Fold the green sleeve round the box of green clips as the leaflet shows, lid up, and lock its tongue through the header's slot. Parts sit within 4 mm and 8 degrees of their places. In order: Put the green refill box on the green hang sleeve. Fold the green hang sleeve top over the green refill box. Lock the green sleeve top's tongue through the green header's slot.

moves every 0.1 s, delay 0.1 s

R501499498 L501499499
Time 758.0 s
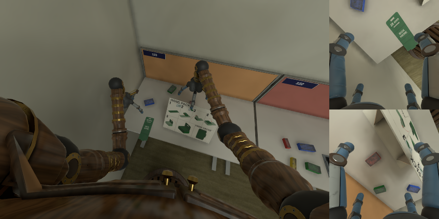C559 R558703406500600500402500519196t500390679i610500679m500609679r391500679e581647304 L432711378500600500598500481195t500610679i610500679m500390679r390500679e445672279

Lt500491504i495500502m500505502r505500502
Lt500455512i483498507m500517507r517499507
R500499499 L500499498t500417508i445496512m499555512r555497512
Lt500394487i434495509m499566509r566497509
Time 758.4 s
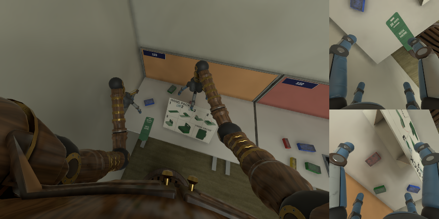C559 R559703406500600500402500519196t500390679i610500679m500609679r391500679e581647304 L432711378500600500598500481160t500580689i599499684m500401683r401499683e445672279

Lt500411472i439497502m499561502r561498502
Lt500450476i467499498m500533498r533499498
Li492500499m500508499r508499499
Lt500494495i500500499m500500499r500500499
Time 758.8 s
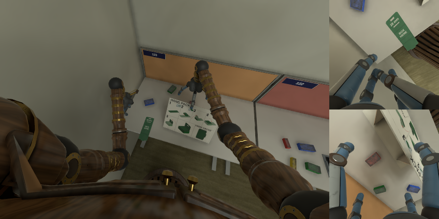C559 R558703406500600500402500519196t500390679i610500679m500609679r391500679e581647304 L432711378500600500598500481000t500478665i534495690m499466690r466497690e445672279

Lt500504503i496502490m500504490r504501490
Lt500509506i493503470m501507470r507503470
Lt500522514i500504451m501499450r499503450
Lt500521513i507503459m501499457r492502456
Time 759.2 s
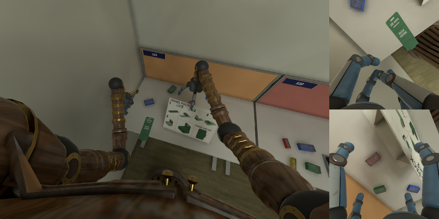C559 R558703406500600500402500519196t500390679i610500679m500609679r391500679e581647304 L432711378500600500598500481000t500478665i526497677m499470679r474498677e445672279

Lt500521513i510502475m501502466r490501475
Lt500508504i506501494r495500492
Lt500503502i503500496m500497496r498500497
Lt500501501m500499498
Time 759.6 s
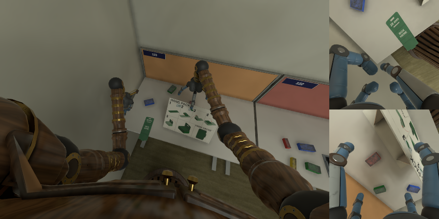C559 R558703406500600500402500519196t500390679i610500679m500609679r391500679e581647304 L432711378500600500598500481013t500500678i533500635m500467634r467500633e445672279

R503491498502500499500 L506502494501506499500i501500497
R506480497504500498500 L514506486502514496500r499500500
R514469492505500497500 L523510476503524493500
R523463486507500495500 L530513467504532491500
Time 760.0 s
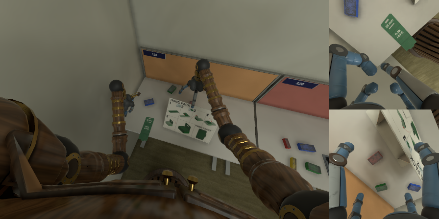C559 R560697405502600504402501519196t500390679i610500679m500609679r391500679e582648302 L436713374504600501594496466014t500500679i534500632m500466632r466500632e445673275

R533467478507499495500 L536516462507537491500
R542478471506499496500 L538518461509540490500
R548488468505499496500 L539519460511540490500
R549494467504499496500 L539519461512540490500
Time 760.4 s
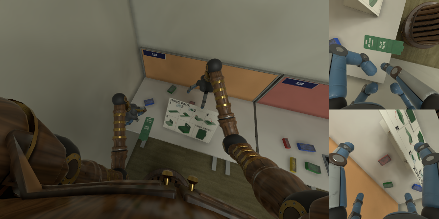C559 R576685396509598515402506518196t500390679i610500679m500609679r391500679e588654293 L452721359520598505558493419014t500500679i534500632m500466632r466500632e446675256

R549497466503499496500 L538519461514540490500
R548498465503500496500 L538520461516539490500
R548498465503500497500 L537520460518538491500
R548497465504499497500 L537519460520537492500
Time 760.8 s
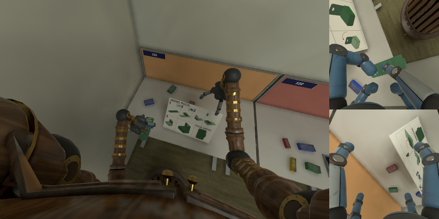C559 R597683382513597522402509518196t500390679i610500679m500609679r391500679e591663276 L470730342538592509501510400014t500500679i534500632m500466632r466500632e444673234

R548497465504499496500 L538519460522537492500
R548498465503499496500 L538520461524536492500
R548498465503500496500 L537520461525534493500
R547497466504500496500 L537520461527533493500
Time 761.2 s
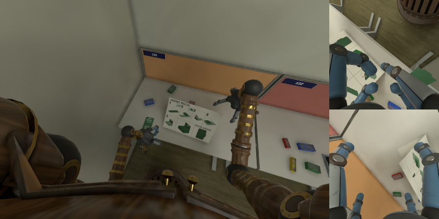C558 R619682368517594528402513516196t500390679i610500679m500609679r391500679e589668262 L488738326554583513451543424014t500500679i534500632m500466632r466500632e438667215

R543497469503500496500 L533519464526530494500
R535497473502500497500 L527516470522524495500
R527498480502500498500 L521511477517517496500
R518499486502500498500 L515508484513512497500
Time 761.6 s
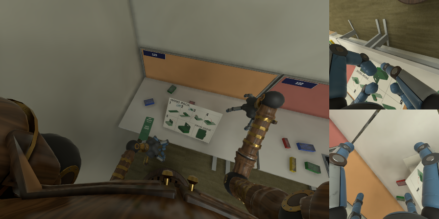C558 R637681356520592533403516516196t500390679i610500679m500609679r391500679e586671253 L502745312566574516432567470014t500500679i534500632m500466632r466500632e428661206

R510499492 L508505491508507498500
R503499497 L502502496
R500499499
hold
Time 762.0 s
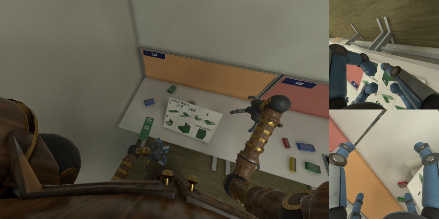C558 R642681353522591535403517516196t500390679i610500679m500609679r391500679e585672251 L506747308569571517432571483014t500500679i534500632m500466632r466500632e425660204

hold
hold
hold
R498498498
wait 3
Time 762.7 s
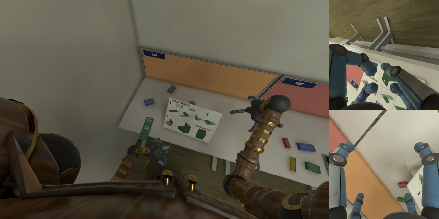C558 R641680353522591534403517516196t500390679i610500679m500609679r391500679e585672251 L506747309569571517432571482014t500500679i534500632m500466632r466500632e425660204

B501499503
B502498509
R499499499 B505496518
B508493527
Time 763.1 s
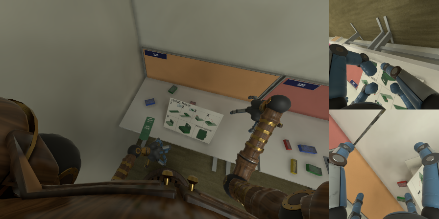C558 R642680353522591534403517516196t500390679i610500679m500609679r391500679e585672251 L506747309569571517432571482014t500500679i534500632m500466632r466500632e425660205

B510491536
B512490544
L500499499 B514488551
B516486557
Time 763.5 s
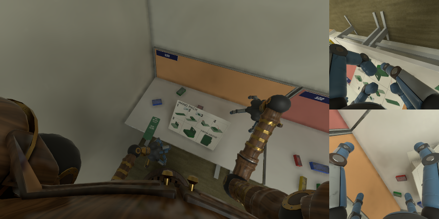C558 R641680353522591534403517516196t500390679i610500679m500609679r391500679e585672249 L506747309569571517432571482014t500500679i534500632m500466632r466500632e423660206

B518485564
B519484569
B521483573
B522483577
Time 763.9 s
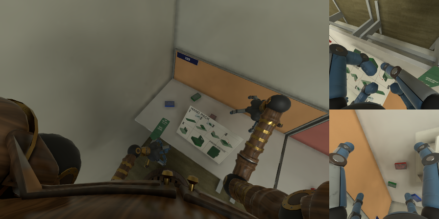C558 R641680353522591534403517516196t500390679i610500679m500609679r391500679e585672248 L506747309569571517432571482014t500500679i534500632m500466632r466500632e423660206

B522482579
B522482580
B523482580
B523482579
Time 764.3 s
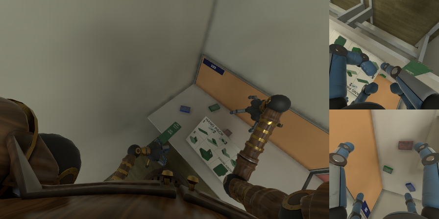C558 R641680353522591534403517516196t500390679i610500679m500609679r391500679e584672248 L506747309569571517432571482014t500500679i534500632m500466632r466500632e422660206

B522482577
B521483574
B519484570
B518485565
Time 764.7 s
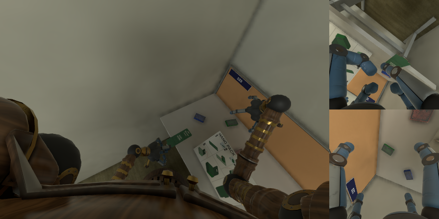C558 R641680353522591534403517516196t500390679i610500679m500609679r391500679e584672248 L506747308569571517432571482014t500500679i534500632m500466632r466500632e423660205

B516486559
B514488552
L499500499 B513490545
B511491537
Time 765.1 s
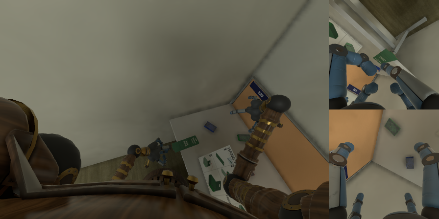C558 R641680353522591534403517516196t500390679i610500679m500609679r391500679e584672249 L506747308569571517432571482014t500500679i534500632m500466632r466500632e423660205

B508493529
B505495520
B503497511
hold
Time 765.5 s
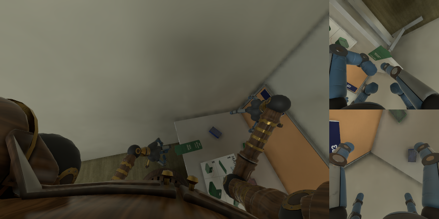C559 R641680352522591534403517516196t500390679i610500679m500609679r391500679e585672250 L506747308569571517432571482014t500500679i534500632m500466632r466500632e424660204

hold
hold
hold
hold
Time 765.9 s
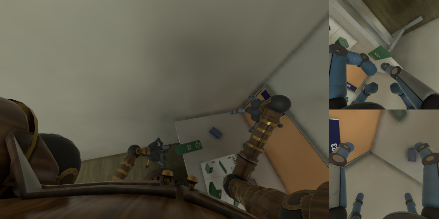C558 R641680353522591534403517517196t500390679i610500679m500609679r391500679e585672251 L506747308569571517432571482014t500500679i534500632m500466632r466500632e425660204

R502509494t500501500i498500500m500499500r501500500
R505521488499500500500t500508502i489500503m500489503r511500503
R507531482499500501500t500502500i498500500m500498500r502500500
R509537479499500501500t500506502i491500503m500491503r509500503
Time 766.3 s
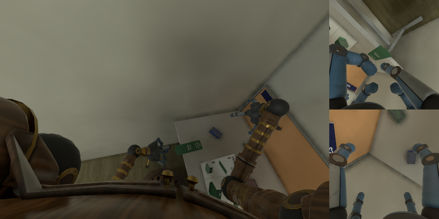C558 R643687350521592534403517516190t500395680i604500680m500604680r396500680e582673249 L506747308569571517432571482014t500500679i534500632m500466632r466500632e425660204

R511542476499500501500t500513503i479500504m500480504r520500504
R511545476498500501500t500501500i499500500m500499500r501500500
R512545476498501501500t500493497i510500496m500510496r490500496
R513545476498501501500i515500496
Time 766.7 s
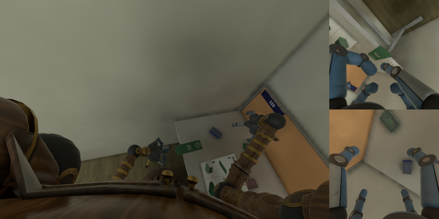C558 R648706340519593531402515515176t500400681i595500682m500595682r405500682e573674243 L506747309569571517432571482014t500500679i534500632m500466632r466500632e425660205

R515545476497500501500
R516545477495500502500i503500499m500503499r497500499
R520543479493500503500
R525541482492500505500
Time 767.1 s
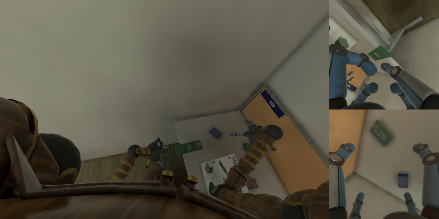C558 R655727330515596525402512515194t500393679i606500679m500606679r394500679e570675240 L506747309569571517432571482014t500500679i534500632m500466632r466500632e425660205

R531538487488500507500
R536535491485500509500
R531530495487500508500
R521526497491500505500
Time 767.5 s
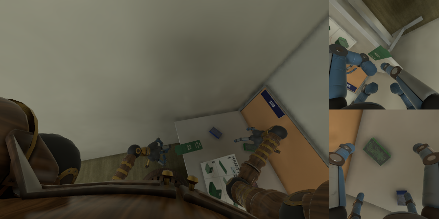C558 R669745324504600507401503513195t500393678i607500679m500607679r393500679e587672247 L506747309569571517432571482014t500500679i534500632m500466632r466500632e425660205

R509520498495500502500e523492508
R502514498
R499507498500501500500
hold
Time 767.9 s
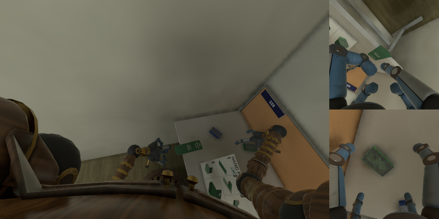C558 R673754323500600500401500513195t500393678i607500679m500607679r393500679e599668252 L505747308569571517432571482014t500500679i534500632m500466632r466500632e424660204

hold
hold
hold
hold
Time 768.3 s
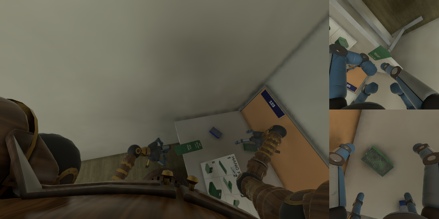C558 R673754324500600500401500514195t500393678i607500679m500607679r393500679e599668252 L506747308569571517432571482014t500500679i534500632m500466632r466500632e424660204

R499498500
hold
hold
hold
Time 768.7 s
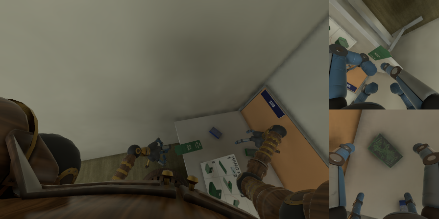C558 R673754324500600500401500513195t500393678i607500679m500607679r393500679e599668252 L506747308569571517432571482014t500500679i534500632m500466632r466500632e424660204

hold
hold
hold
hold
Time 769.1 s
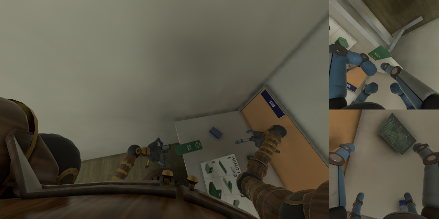C558 R673754324500600500401500513195t500393678i607500679m500607679r393500679e599668252 L506747308569571517432571482014t500500679i534500632m500466632r466500632e424660204

R500499490500499500500t500505500i496500500m500496500r504500500
R502499480500498500500t500511500i491500500m500490500r510500500
R504500472500498500500t500513500i488500500m500488500r512500500
R505500467500498499500t500509500i488500500m500488500r512500500
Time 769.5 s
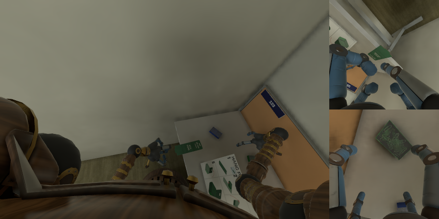C558 R675754318500600500401500511179t500402679i600500679m500599679r401500679e598669250 L506747308569571517432571482014t500500679i534500632m500466632r466500632e424660204

R505501465500498499500t500505500i489500500m500488500r512500500
R506502466500498500500t500503500i488500500m500488500r512500500
R505511472500498500500t500505500i488500500m500488500r512500500
R502520480t500507500i488500500m500488500r512500500
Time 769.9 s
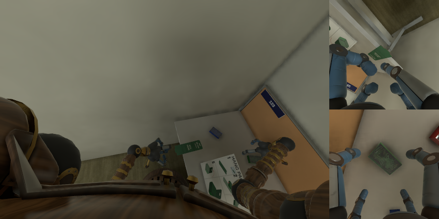C558 R678755304500600501400500508156t500410679i585500679m500584679r416500679e593671245 L506747309569571517432571482014t500500679i534500632m500466632r466500632e425660205

R500523490t500509500i488500500m500488500r512500500
R500520497t500509500i488500500m500488500r512500500
R499514499t500509500i488500500m500488500r512500500
R498509499t500509500i488500500m500488500r512500500
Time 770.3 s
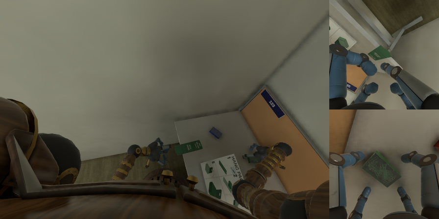C558 R678765300500600500400500508130t500420679i570500679m500570679r430500679e593671244 L506747309569571517432571482014t500500679i534500632m500466632r466500632e424660205

Rt500509500i488500500m500488500r512500500
Rt500511500i488500500m500488500r512500500
Rt500512500i488500500m500488500r512500500
Rt500512500i488500500m500488500r512500500
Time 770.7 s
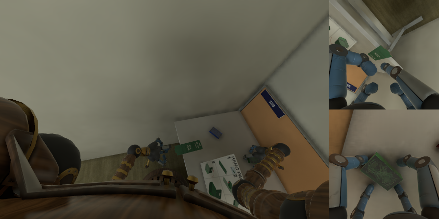C558 R678767300500600500400500508103t500433679i555500679m500555679r445500679e593671245 L506747309569571517432571482014t500500679i534500632m500466632r466500632e424660205

Rt500512500i488500500m500488500r512500500
Rt500499500i488500500m500501500r512500500
Rt500502500i495500500m500497499r505500500
R499500499t500507499i496500498m500489497r504500498
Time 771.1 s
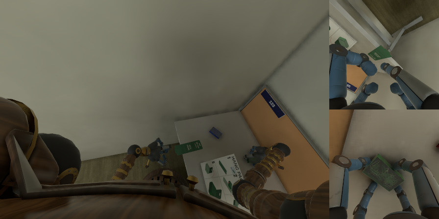C558 R678767300500600500400500508093t500439680i543500679m500551680r458500679e593671245 L506747309569571517432571482014t500500679i534500632m500466632r466500632e424660205

Rt500513497i491500495m500482494r508500495
Rt500515496i486500494m500478493r512500494
Ri488500495
Rm503479494r505500499
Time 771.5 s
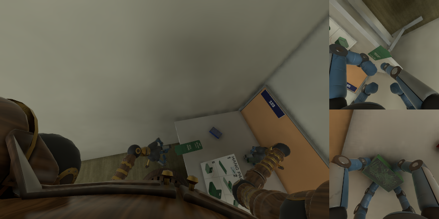C558 R678767300500600500400500508091t500440679i539500677m498550679r467500674e593671245 L506747309569571517432571482014t500500679i534500632m500466632r466500632e425660205

Ri490499496r503500499
hold
hold
hold
hold
Rm504479493r504500498
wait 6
Rm505479494r503500499
hold
hold
R498487500
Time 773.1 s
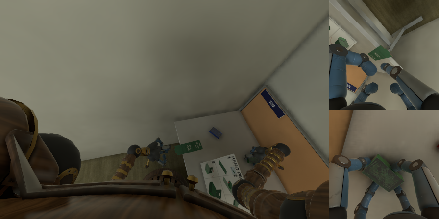C558 R678767300500600500400500508091t500440679i540500677m500549679r468500674e593671245 L506747309569571517432571482014t500500679i534500632m500466632r466500632e424660205

R494475502
R480473508500501500500
R465478515499503500500
R454485521499504500500
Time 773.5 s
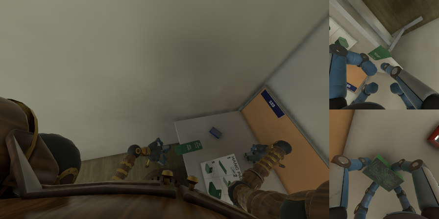C558 R672758303500600501400500509091t500440679i540500677m500549679r468500674e588672244 L505747309569571517432571482014t500500679i534500632m500466632r466500632e424660205

R450491524500504501500i490500497m504479493
R448494525500504501500
R448495525500504500500
R448495524500504500500
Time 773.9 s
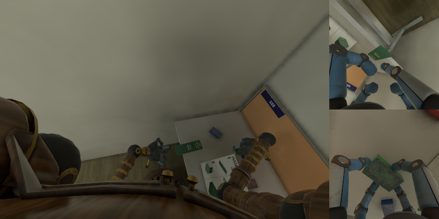C558 R651754313500600500401500516091t500440679i540500678m500549679r468500674e577674242 L506747308569571517432571482014t500500679i534500632m500466632r466500632e425660204

R447495524500504501500
R448495524500504501500
R448494524500504501500
R448495523500504501500
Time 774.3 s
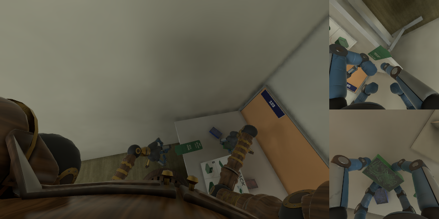C558 R628752324501600500402501522091t500440679i540500678m500549679r468500674e568675240 L506747309569571517432571482014t500500679i534500632m500466632r466500632e425660204

R448495522500505501500
R447496519501509500500
R445498514501513500500
R443500508500517501500e482500494
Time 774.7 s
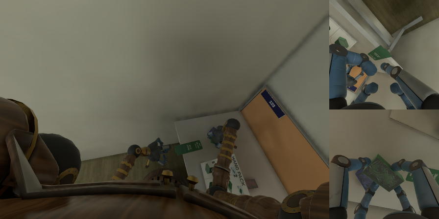C558 R604750333501600500406501534091t500440679i540500678m500549679r468500674e563675238 L506747308569571517432571482014t500500679i534500632m500466632r466500632e425660204

R444501503500522501500
R444503497501527501500
R444505491501530500500
R448506485500532500500
